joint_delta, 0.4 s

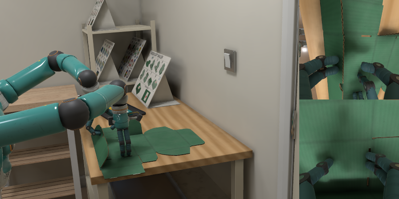R joints 122 44 -80 78 -81 90 -29, 575 -55 18, 1 0 -100, 0 -100 0, 70, tips 0 -44 144, 12 43 145, -12 43 145. L joints 137 55 -95 104 -80 76 76, 526 64 53, 22 -1 -98, 98 -1 22, 42, tips 0 31 129, 12 -27 130, -12 -28 131. Torso joints 371. Base. Camera 390 -1341 539, 22 94 -25, 97 -24 -6

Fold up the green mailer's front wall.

R483503496508493480499499t500501500i500500500m500498502 L527560518552594548485501t500500500i500499501m500498501 B500500500
